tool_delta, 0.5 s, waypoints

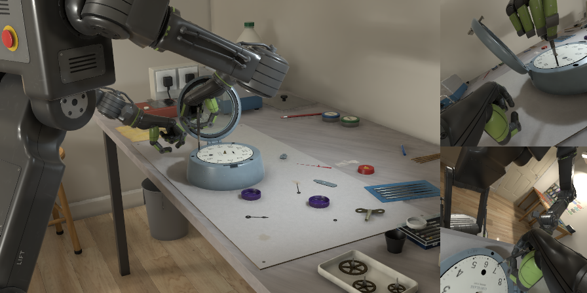R -78 431 1376, -11 99 1, -99 -11 -2, 0, tips 17 35 106, 19 52 108, 7 45 63, -10 43 56, -22 41 51. L -152 529 1493, 36 93 -8, -88 31 -37, 3, tips 17 -34 107, 18 -60 107, 6 -43 74, -10 -40 66, -21 -39 59. Base. Camera 554, -1 33 94, 100 4 0

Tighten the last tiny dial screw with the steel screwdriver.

R500498502501497533501t502513493i503488492r500500500l501500501 L499500500500499499501t500500500i500500500m500500500r500500499l500500500 B500500500
